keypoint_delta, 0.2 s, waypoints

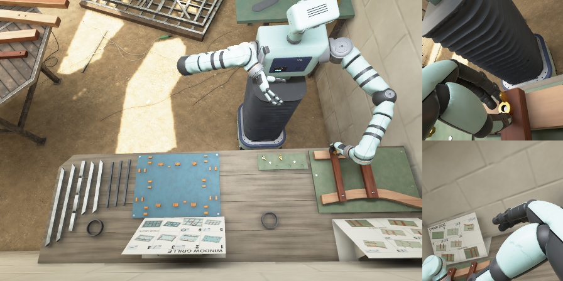R 238 800 506, 91 35 -22, -24 1 -97, 81, tips 13 -10 103, 18 89 104, 3 90 105. L 593 1198 378, 6 99 -10, 50 -12 -86, 16, tips 14 -26 104, 20 -54 106, 5 -53 105. Base. Camera 2136, -5 93 36, 100 5 0

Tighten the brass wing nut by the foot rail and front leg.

R500500500500500499499501500t500500500 L497500499515499503497501500t499501500i500501499m500500500 B500500500
